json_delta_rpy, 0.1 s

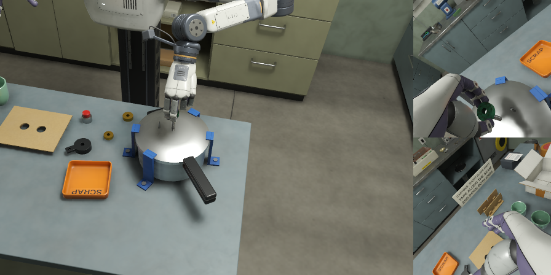R 482 -176 1155, 57 59 -58, 50 -80 -33, 96, tips 15 -12 123, 21 106 124, 4 106 125, -13 107 122, -28 104 102. L 579 275 994, 0 0 -100, -100 -3 0, 26, tips 16 -26 124, 23 -67 125, 7 -67 125, -10 -41 57, -22 -42 51. Camera 1412 413 1777, -69 -3 -72, -14 99 9

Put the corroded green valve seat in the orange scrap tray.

{"left": {"position": {"x": 10.2, "y": -14.6, "z": -0.3}, "rotation": {"roll": 0.0, "pitch": 0.0, "yaw": 2.3}, "grip": 0.11}}
